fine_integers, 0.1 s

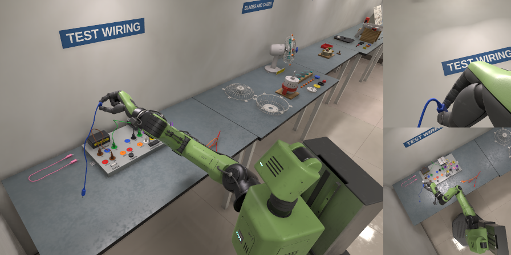R 494 -510 434, 86 -40 -33, -12 -78 62, 1, tips 15 35 124, 16 57 125, 7 45 62, -10 44 55. Base. Camera 467 324 957, -29 -74 -61, -95 30 9
49420,-50976,43418,21286,2972,12818,88,1547,3501,12407,1629,5703,12504,684,4476,6233,-1009,4356,5539,0,0,0

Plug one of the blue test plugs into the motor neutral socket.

49136,-50990,43498,21257,2938,12847,0,1747,4701,12007,1798,4686,12099,677,4455,6299,-1008,4364,5541,1164,14,242
